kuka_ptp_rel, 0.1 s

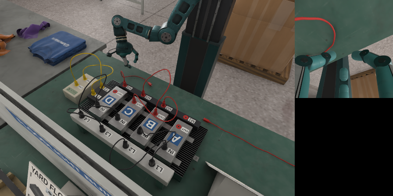R joints 72 15 86 31 -115 97, 203 -300 88, -26 15 -95, -88 -45 17, 36, tips 0 -27 153, 23 13 152, -23 13 152. Torso joints 811. Base. Camera 902 279 769, -57 -36 -74, -56 83 3

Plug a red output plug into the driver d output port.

PTP_REL {A1 0.46, A2 -0.50, A3 1.76, A4 0.65, A5 -0.06, A6 2.02}
GRIP(35.6)
SET_thumb({thumb_x 0.0, thumb_y 1.4, thumb_z 0.0})
SET_index({index_x -1.9, index_y -1.0, index_z 0.2})
SET_middle({middle_x 1.4, middle_y -0.5, middle_z -0.6})
